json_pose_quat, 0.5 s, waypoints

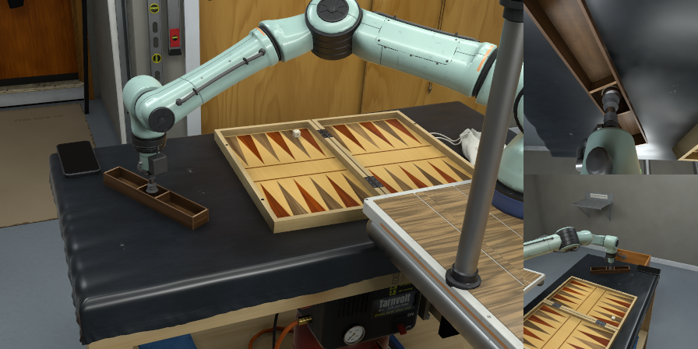R 643 564 26, -1 0 -100, 30 -95 0, 40. Camera -505 781 670, 82 -33 -46, -36 -93 3
{"arm": {"position": [0.643, 0.564, 0.026], "rotation": [0.001, 0.988, 0.154, -0.003], "gripper": 0.040}}

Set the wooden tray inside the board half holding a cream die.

{"arm": {"position": [0.679, 0.584, 0.052]}}
